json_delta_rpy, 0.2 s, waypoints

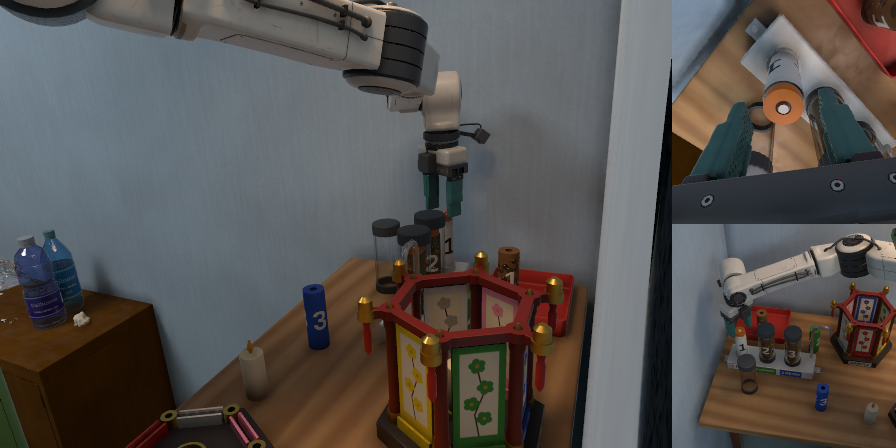R 610 595 178, 0 0 -100, 69 -72 0, 57. Base. Camera 701 -395 490, -29 90 -32, 96 28 -9

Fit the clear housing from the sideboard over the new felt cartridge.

{"arm": {"position": {"x": -9.9, "y": -1.5, "z": 32.6}, "rotation": {"roll": 0.0, "pitch": 0.0, "yaw": 1.5}, "grip": 0.77}}
